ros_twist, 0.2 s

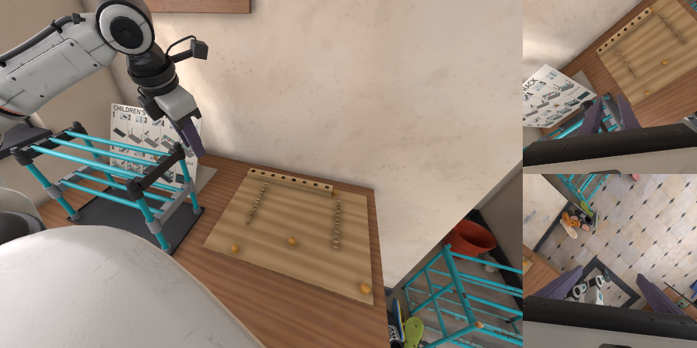R 300 -420 266, 0 0 -100, -57 -82 0, 128. L 352 446 311, 29 16 -94, -8 -98 -19, 35. Base. Head 40 40. Camera 135 55 574, 59 49 -64, 64 -77 0

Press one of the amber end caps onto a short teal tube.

right_twist: {linear: {x: 0.000, y: 0.000, z: 0.000}, angular: {x: 0.00, y: 0.00, z: 0.00}}
right_gripper: {position: 0.128}
left_twist: {linear: {x: 0.113, y: -0.214, z: -0.008}, angular: {x: -0.15, y: -0.13, z: 0.69}}
left_gripper: {position: 0.035}
cmd_vel: {linear: {x: 0.000, y: 0.000}, angular: {z: 0.00}}
head: {pan: 0.00, tilt: 0.00}
